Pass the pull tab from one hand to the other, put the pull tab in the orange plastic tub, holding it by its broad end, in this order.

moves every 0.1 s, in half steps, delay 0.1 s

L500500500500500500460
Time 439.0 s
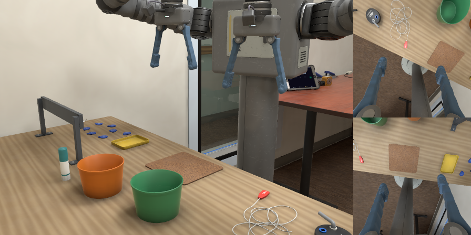C516 R497532500500600500417500555124e441476561 L546539445500600500417500555124e627483429

L502508496500500500460
L505522492498500501460
L511552484493502504500
L516582473487504509460
L518610469480506513460
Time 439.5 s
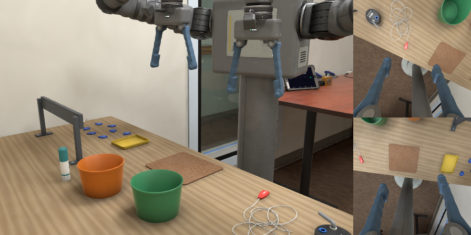C516 R497532500500600500417500555124e441476561 L547544443499600498417500556084e630487429

L517624468478506517460
L515630471476506518460
L513632475476506518460
L510628482476506518470
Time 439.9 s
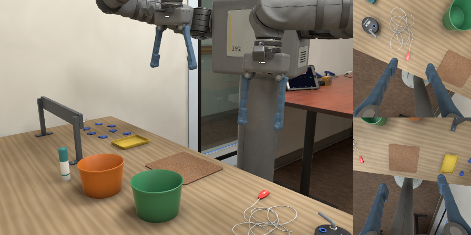C516 R497532500500600500417500555124e441476561 L549565438489598485419500558047e639499429

L509622487478506517500
L505606492483506514500
L504590495
L501566497
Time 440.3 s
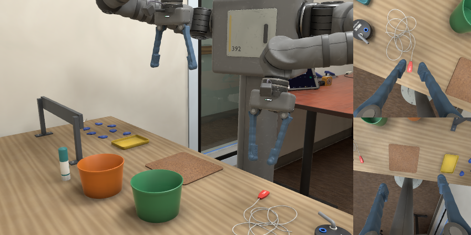C516 R497532500500600500417500555124e440476561 L551586435480595474421500561030e643509431

L502546499
L500526500
hold
L500504500
